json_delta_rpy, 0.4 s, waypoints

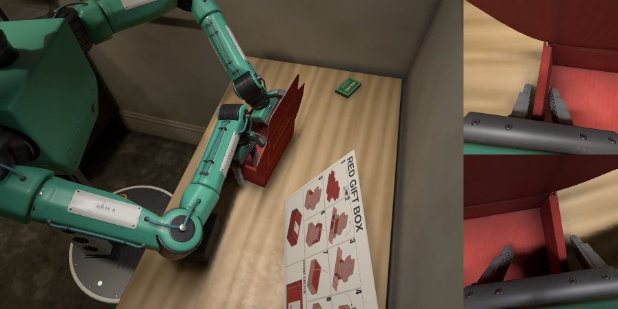R 579 3 29, 17 -26 -95, -44 -88 17, 93. L 688 198 24, 50 -6 -86, -44 -88 -19, 30. Base. Camera 618 -582 905, -9 59 -80, 100 3 -8

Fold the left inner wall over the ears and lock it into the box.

{"right": {"position": {"x": -0.9, "y": -28.4, "z": 2.5}, "rotation": {"roll": -7.5, "pitch": -14.5, "yaw": 3.2}, "grip": 0.38}, "left": {"position": {"x": 2.3, "y": 1.3, "z": -7.0}, "rotation": {"roll": -0.8, "pitch": -1.7, "yaw": 0.1}}, "base": {"forward": 0.1, "left": 0.0, "turn_left": 0.0}}
